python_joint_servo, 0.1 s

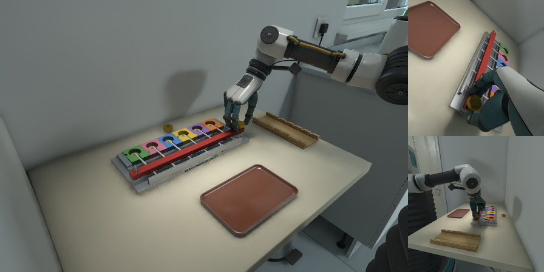R joints 20 35 80 65 -84 -63, 473 -379 56, 0 -1 -100, 52 85 -1, 31, tips 15 24 124, 24 69 126, 7 70 126, -10 40 65, -21 39 59. Torso joints 426. Base. Camera 339 281 425, 30 -80 -53, -93 -36 2
arm.servo_j([0.348, 0.606, 1.392, 1.141, -1.471, -1.095])
arm.gripper.move(0.031)
arm.move_thumb(0.015, 0.024, 0.124)
arm.move_index(0.024, 0.069, 0.126)
arm.move_middle(0.007, 0.070, 0.126)
arm.move_ring(-0.010, 0.040, 0.065)
arm.move_little(-0.021, 0.039, 0.059)
torso.move(0.426)
base.move(0.000, 0.000, 0.000)

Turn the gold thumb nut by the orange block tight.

arm.servo_j([0.579, 0.522, 1.093, 1.079, -1.773, -1.600])
arm.move_thumb(0.015, 0.023, 0.124)
arm.move_ring(-0.010, 0.040, 0.066)
